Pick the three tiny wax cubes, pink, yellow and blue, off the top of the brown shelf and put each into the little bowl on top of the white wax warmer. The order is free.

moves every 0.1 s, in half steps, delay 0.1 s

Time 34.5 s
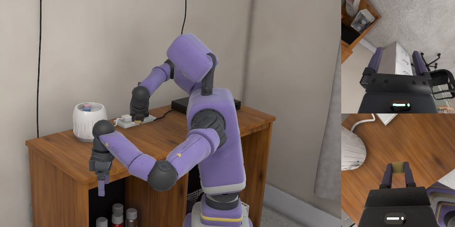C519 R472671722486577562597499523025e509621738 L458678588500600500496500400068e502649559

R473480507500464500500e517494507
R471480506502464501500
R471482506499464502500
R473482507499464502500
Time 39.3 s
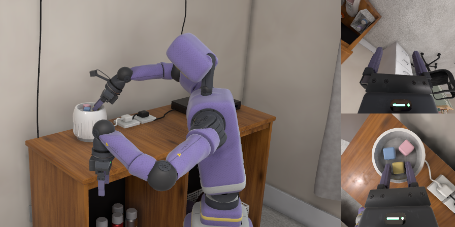C519 R429664731436577500500500600032e515625742 L458678588500600500496500400068e502649559

R507444498500500500536
R517430499
R529424500e513478499
R534434499e516480501
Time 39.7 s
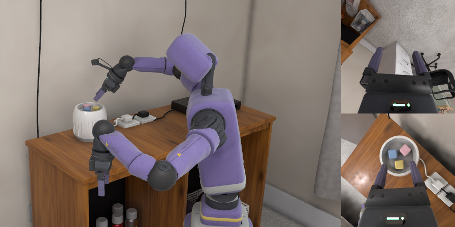C519 R433650731436577500500500600065e518622743 L458678588500600500496500400068e502649559

R534448499
R525466499
R517480499
hold
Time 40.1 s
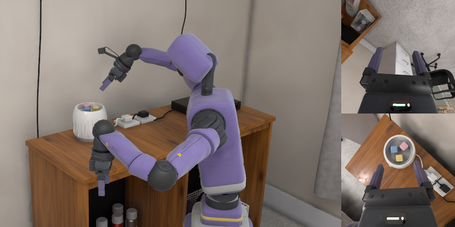C519 R438641731436577500500500600068e521620743 L458678588500600500496500400068e502650559

R504496499
hold
hold
hold
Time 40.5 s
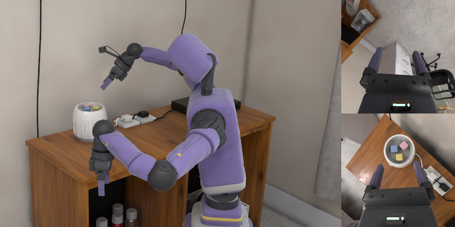C519 R438641731436577500500500600068e521620743 L458678588500600500496500400068e502650559

hold
hold
hold
hold
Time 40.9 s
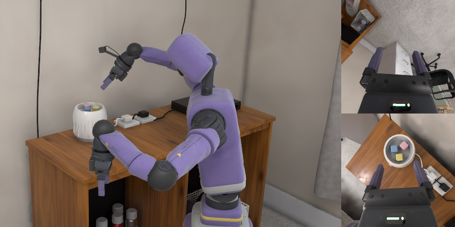C519 R438641731436577500500500600068e521620743 L458678588500600500496500400068e502650559

done
